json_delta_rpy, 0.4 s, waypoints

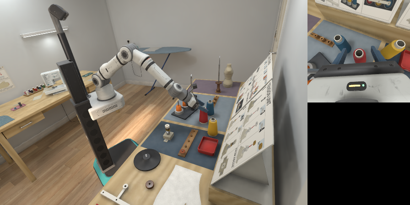R 444 -694 914, 62 -46 -64, -59 -80 0, 75. Base. Camera -280 -1284 1493, 46 75 -48, 80 -58 -15

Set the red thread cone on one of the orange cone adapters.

{"arm": {"position": {"x": 0.5, "y": -0.6, "z": -28.1}, "rotation": {"roll": -0.1, "pitch": -0.1, "yaw": -0.1}}}
